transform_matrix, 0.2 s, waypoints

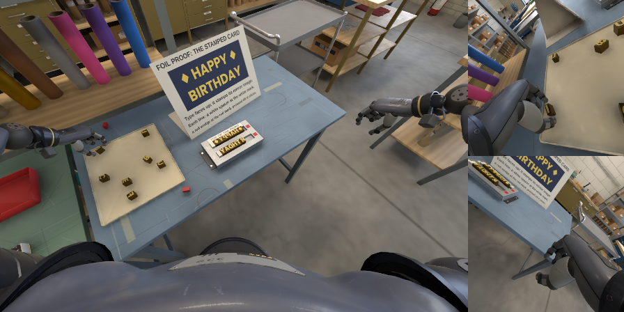R 540 -441 132, 4 3 -100, 77 64 5, 21, tips 15 22 125, 15 72 126, 7 43 74, -10 40 66, -21 39 59. L 488 543 28, 4 -3 -100, -86 51 -5, 21, tips 15 -22 125, 15 -72 126, 7 -43 74, -10 -40 66, -22 -40 59. Base. Camera 118 2 601, 52 2 -85, 3 -100 0
right matrix: -0.642 0.766 0.037 0.540 0.767 0.641 0.033 -0.441 0.001 0.049 -0.999 0.132; gripper: 0.021; thumb: 0.015 0.022 0.125; index: 0.015 0.072 0.126; middle: 0.007 0.043 0.074; ring: -0.010 0.040 0.066; little: -0.021 0.039 0.059
left matrix: -0.510 -0.859 0.042 0.488 -0.860 0.510 -0.028 0.543 0.002 -0.050 -0.999 0.028; gripper: 0.021; thumb: 0.015 -0.022 0.125; index: 0.015 -0.072 0.126; middle: 0.007 -0.043 0.074; ring: -0.010 -0.040 0.066; little: -0.022 -0.040 0.059
base: 0.000 0.000 0.000

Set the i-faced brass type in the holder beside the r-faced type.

right matrix: -0.642 0.766 0.037 0.540 0.767 0.641 0.033 -0.441 0.002 0.049 -0.999 0.132; index: 0.015 0.072 0.125; middle: 0.007 0.044 0.074; little: -0.021 0.040 0.059
left matrix: -0.510 -0.859 0.042 0.489 -0.860 0.509 -0.028 0.543 0.002 -0.050 -0.999 0.028; gripper: 0.013; thumb: 0.014 -0.028 0.125; index: 0.015 -0.066 0.126; little: -0.021 -0.040 0.059
